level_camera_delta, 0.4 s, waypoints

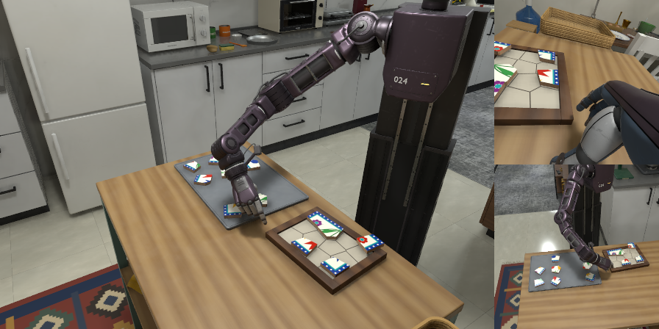R 29 624 818, 42 91 5, 13 0 -99, 46, tips 13 0 104, 13 79 106, 5 37 62, -8 34 55, -18 33 50. Base. Camera 683, -1 50 87, 100 2 0

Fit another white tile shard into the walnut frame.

R417512560500513503499t500500500i500500500m500500500r500500499l500500500 B500500500
